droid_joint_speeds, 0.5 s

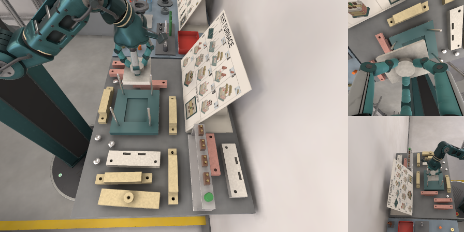R joints -47 -1 127 18 -90 158, 279 262 222, 0 1 -100, -26 -97 -1, 37, tips 0 -27 152, 22 13 152, -24 14 152. Torso joints 811. Base. Camera 602 -37 605, -26 47 -85, 83 56 5

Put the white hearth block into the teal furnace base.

[0.23, -0.29, -0.56, 0.18, 0.72, -0.48, 0.85, 0.000, 0.000, 0.000, 0.000, 0.000, 0.000, 0.000, 0.000, 0.000, 0.000, 0.000, 0.000, 0.000]
